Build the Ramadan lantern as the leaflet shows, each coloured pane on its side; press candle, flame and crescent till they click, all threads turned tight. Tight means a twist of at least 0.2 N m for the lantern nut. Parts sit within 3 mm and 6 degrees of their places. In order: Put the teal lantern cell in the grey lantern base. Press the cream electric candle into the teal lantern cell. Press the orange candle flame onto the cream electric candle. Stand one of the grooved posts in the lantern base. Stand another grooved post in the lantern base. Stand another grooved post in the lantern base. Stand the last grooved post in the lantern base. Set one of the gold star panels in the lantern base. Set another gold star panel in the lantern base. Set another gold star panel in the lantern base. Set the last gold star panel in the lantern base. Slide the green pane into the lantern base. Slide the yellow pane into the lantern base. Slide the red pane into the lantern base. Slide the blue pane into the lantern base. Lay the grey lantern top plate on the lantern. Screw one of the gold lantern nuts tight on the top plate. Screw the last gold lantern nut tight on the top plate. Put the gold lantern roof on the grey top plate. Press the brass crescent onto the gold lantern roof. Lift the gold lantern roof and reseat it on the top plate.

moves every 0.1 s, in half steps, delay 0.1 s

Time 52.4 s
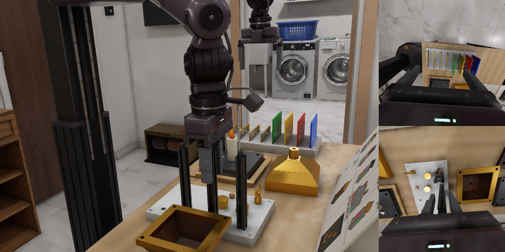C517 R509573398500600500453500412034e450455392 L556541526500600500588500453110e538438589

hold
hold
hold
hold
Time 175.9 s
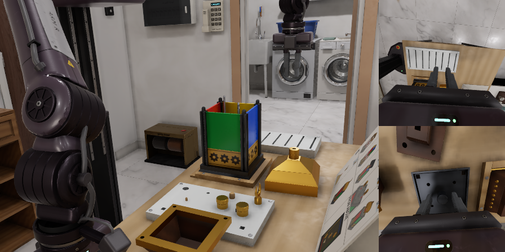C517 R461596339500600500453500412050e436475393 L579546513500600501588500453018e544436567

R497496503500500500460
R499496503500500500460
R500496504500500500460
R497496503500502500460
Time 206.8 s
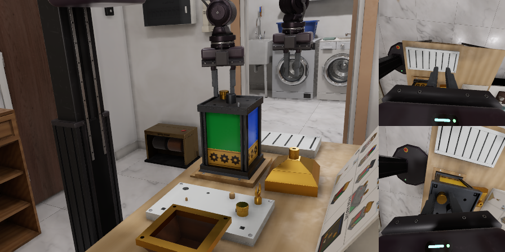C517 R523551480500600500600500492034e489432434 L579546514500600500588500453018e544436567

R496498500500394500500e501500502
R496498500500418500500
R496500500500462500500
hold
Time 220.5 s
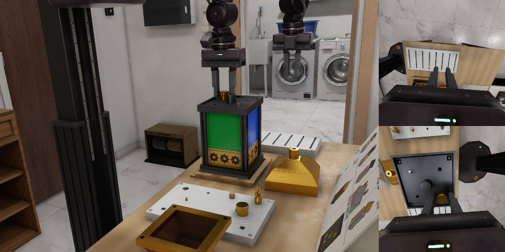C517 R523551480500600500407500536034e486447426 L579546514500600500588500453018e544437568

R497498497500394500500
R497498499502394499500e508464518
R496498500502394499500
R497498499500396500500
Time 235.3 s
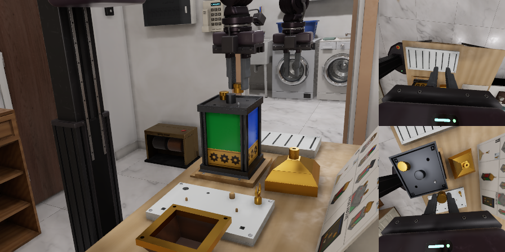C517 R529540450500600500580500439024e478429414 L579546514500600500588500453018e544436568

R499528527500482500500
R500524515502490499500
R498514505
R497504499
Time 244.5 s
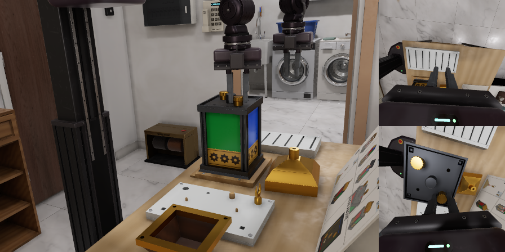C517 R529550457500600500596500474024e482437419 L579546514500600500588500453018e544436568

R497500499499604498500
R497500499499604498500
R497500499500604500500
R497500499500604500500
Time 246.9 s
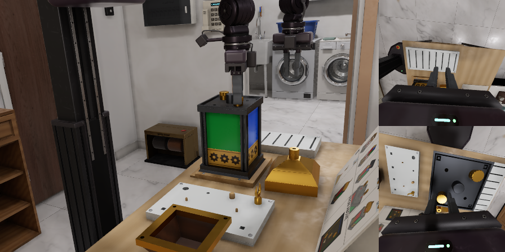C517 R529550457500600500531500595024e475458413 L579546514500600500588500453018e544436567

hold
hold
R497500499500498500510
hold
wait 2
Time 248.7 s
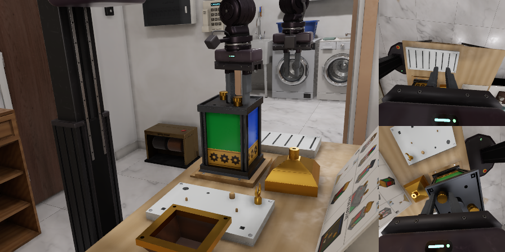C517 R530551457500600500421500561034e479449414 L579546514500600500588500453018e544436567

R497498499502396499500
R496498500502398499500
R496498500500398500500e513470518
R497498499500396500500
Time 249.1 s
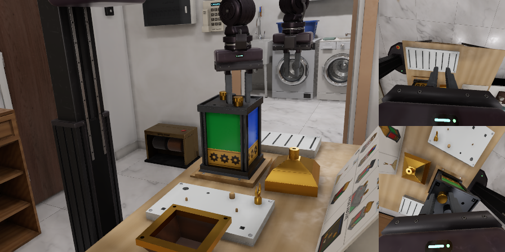C517 R529551457500600500403500477034e481440417 L579546514500600500588500453018e544436567

R497498499500396500500
R497498499499396498500e512468521
R497498499502396499500e508476518
R497498499500396500500e504490509
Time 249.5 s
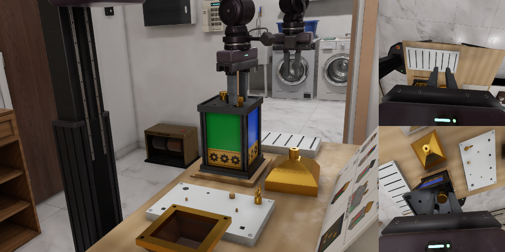C517 R530550457500600500449500414034e483433421 L579546514500600500588500453018e544436567

R495500498500396500500e502500504
R497498499500396500500e502506499
R497498499500398500500e502510499
R497500499500398500500e502498505
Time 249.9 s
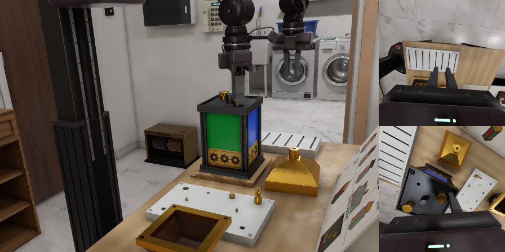C517 R529550457500600500516500401034e483433421 L579546514500600500588500453018e544436568

R496500500500396500500e502500505
R497498499500394500500e503504501
R497498499500396500500e502500504
R495500498500396500500e502500504
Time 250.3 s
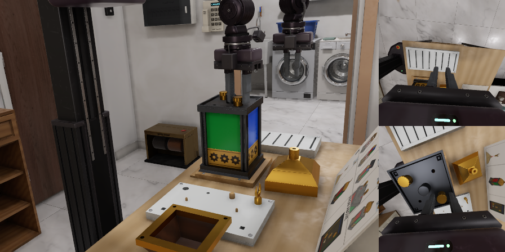C517 R530550457500600500581500442034e483433421 L579546514500600500588500453018e544436568

R496498500500396500500e502506499
R498496501500396500500
R497500499500404500500
R497498499500440500500
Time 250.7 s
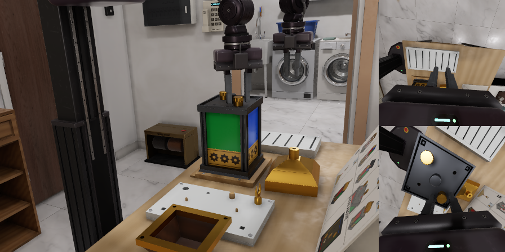C517 R529551457500600500596500526034e484430423 L578546514500600500588500453018e544436567

hold
hold
R497500499500500500466
hold
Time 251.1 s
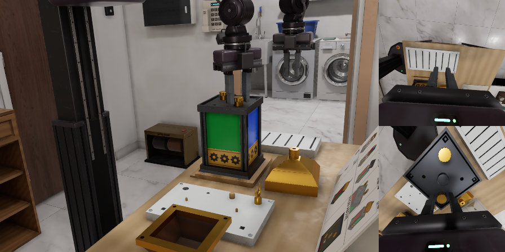C517 R529550457500600500590500543034e484430424 L579546514500600500588500453018e544436567

hold
hold
hold
hold
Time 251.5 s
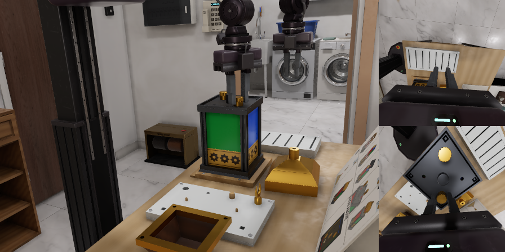C517 R529551457500600499590500543025e484430424 L579546514500600500588500453018e544436567

R497498499502508499500
R497498499502544499500
R497498499500582500500
R497498499500600500500
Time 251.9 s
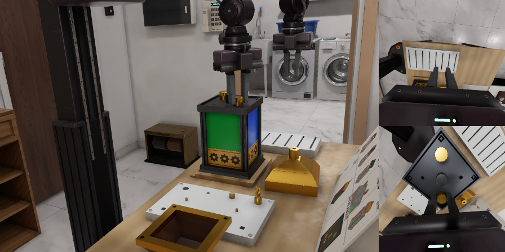C517 R529551457500600500596500529024e484431423 L579546514500600500588500453018e544436567

R498498501500604500500
R498498501499604498500
R498498501499604498500
R498498501500604500500
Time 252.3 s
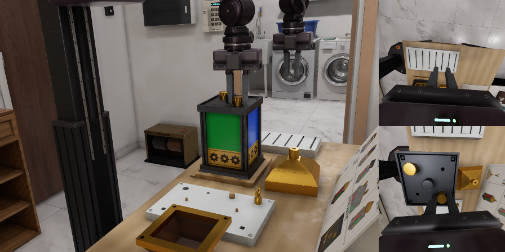C517 R529551457500600500589500454024e482438418 L578546514500600500588500453018e544436567

R498498501499604498500
R498498501499604498500
R498498501499604498500
R498498501499604498500
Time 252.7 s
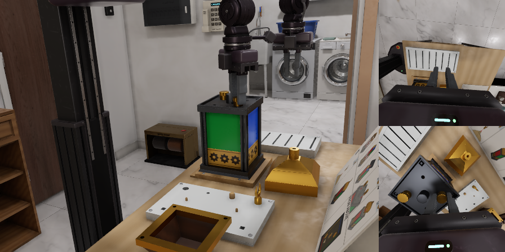C517 R529551457500600500529500404024e479446415 L579546514500600500588500453018e544436567

R497498499499604498500
R497498499499604498500
R497498499499604498500
R497498499499604498500e496522500
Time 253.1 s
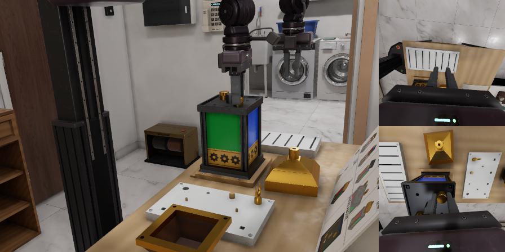C517 R529551457500600500444500417024e476455413 L579546514500600500588500453018e544436567

R497498499500604500500
R497498499500604500500e502508504
R497498499500604500500e504498505
R497498499500604500500e504496505
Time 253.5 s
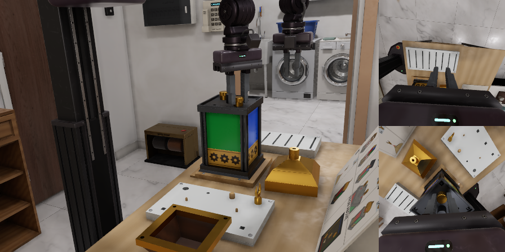C517 R529551457500600500404500473024e476457413 L579546514500600500588500453018e544436568

R497498499500604500500e502502504
R497498499500604500500e504500505
R497498499500604500500e502502504
R497498499500604500500e502502504
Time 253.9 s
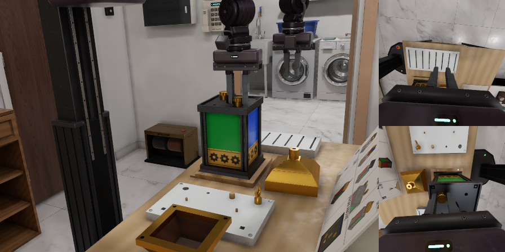C517 R529551457500600500418500558024e476457413 L579546514500600500588500453018e544436568

R497498499500604500500e502502504
R497498499500604500500e504498505
R497498499500604500500e502502504
R496498500500604500500e504500505
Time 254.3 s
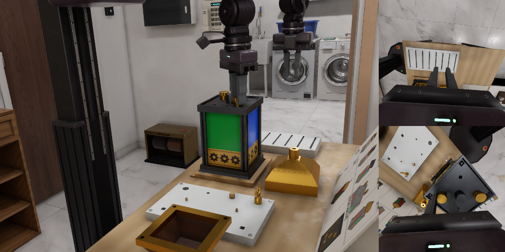C517 R529551457500600500474500597024e476457413 L579546514500600500588500453018e544436567

R496498500500598500500
R496498500500560500500
R496498500500520500500
hold
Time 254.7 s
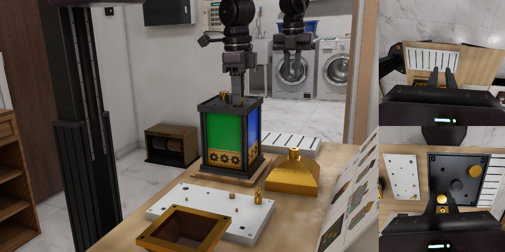C517 R529551457500600500538500592024e475458413 L579546514500600500588500453018e544436568

hold
R496498500500500500510
hold
hold
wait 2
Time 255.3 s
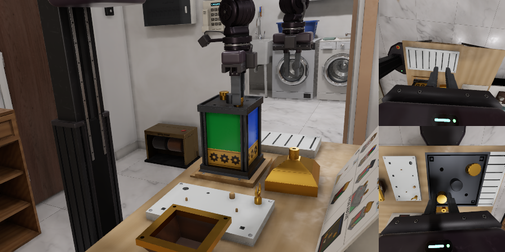C517 R529551457500600500540500592033e475458413 L579546514500600500588500453018e544436568

R497498499
R497498499500476500500
R497498499500434500500
R497498499500406500500e511474506
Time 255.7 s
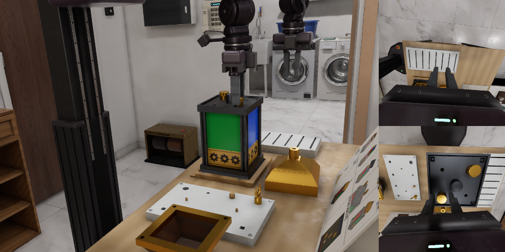C517 R529551457500600500526500597034e476457413 L579546514500600500588500453018e544436568

R497498499500398500500
R497498499500396500500
R497498499500396500500e513468509
R497498499500396500500
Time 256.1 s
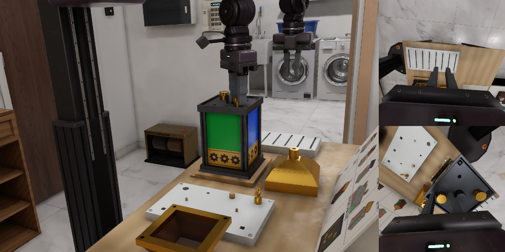C517 R530551457500600500450500587034e478450414 L579546514500600500588500453018e544436568

R496498500500396500500
R496498500500396500500
R497498499502396499500e510466513
R497498499502396499500
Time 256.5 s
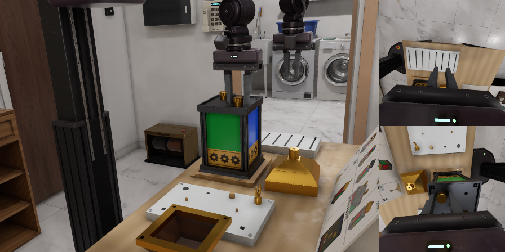C517 R529551457500600500406500535034e480446415 L579546514500600500588500453018e544436568

R497498499499396498500
R496500500500398500500
R497498499500398500500
R497498499500396500500e512466521
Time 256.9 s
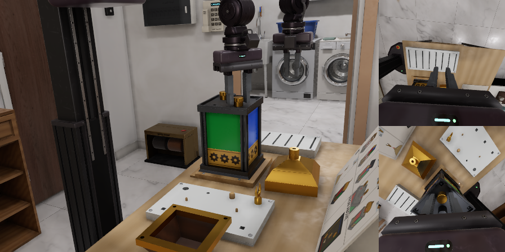C517 R529551457500600500414500449034e482437419 L579546514500600500588500453018e544436568

R496498500500396500500e510478517
R497498499500396500500e503492507
R497500499500396500500e503498507
R497498499500396500500e503500503
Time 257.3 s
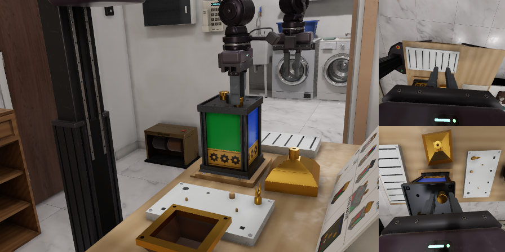C517 R529551457500600500467500406034e483434421 L579546514500600500588500453018e544436567

R497498499500396500500e501500502
R495500498500396500500e501500502
R496498500500396500500e502504499
R498496501502396499500e502506499
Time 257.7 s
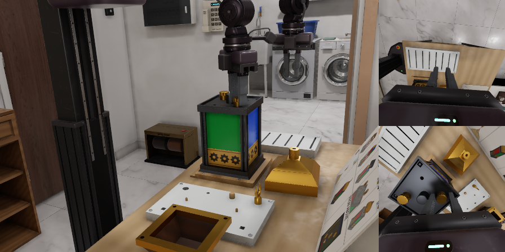C517 R529551457500600500553500415034e483433421 L579546514500600500588500453018e544436568

R496502500500396500500e501504502
R497500497500396500500e502502504
R497496499500396500500e501502502
R497496499500396500500e503506501
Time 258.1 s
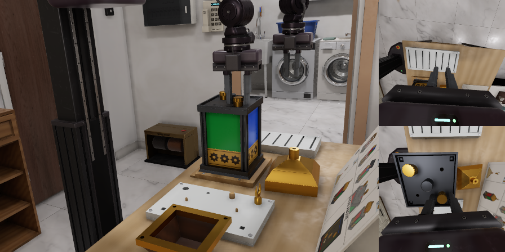C517 R529551457500600500595500469034e483433421 L578546514500600500588500453018e544437568

R496500500500396500500
R497500499500420500500
R497500499500462500500
Re500506500
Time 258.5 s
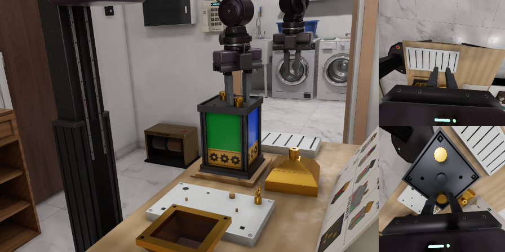C517 R529551457500600500592500540034e484431423 L578546514500600500588500453018e544436567

hold
R496498500500502500466
hold
hold
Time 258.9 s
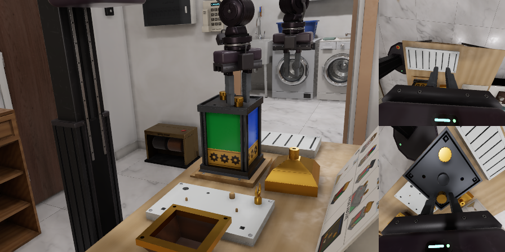C517 R529551457500600500590500543034e484432423 L579546514500600500588500453018e544436568

hold
hold
hold
R497498499500524500500
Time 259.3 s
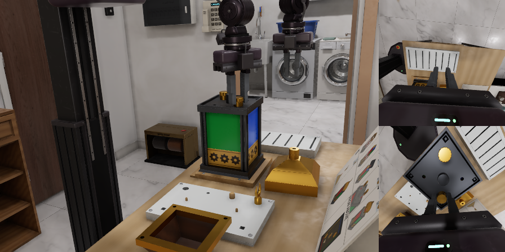C517 R529551457500600500590500543024e484432423 L579546514500600500588500453018e544436568

R497500499500566500500
R497500499500594500500
R497500499500602500500
R497500499500604500500
